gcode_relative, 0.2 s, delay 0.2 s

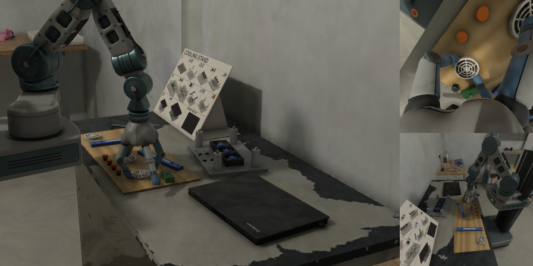R 342 -58 27, -1 0 -100, 99 -12 0, 53, tips 0 -36 158, 124 0 138, 0 37 158, -124 0 138. Base. Camera -310 -1392 641, 51 80 -32, 84 -54 1

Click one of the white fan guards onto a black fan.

G91 G1 X-0.2 Y-0.1 Z5.5 A0.0 B0.0 C0.0 S37.5
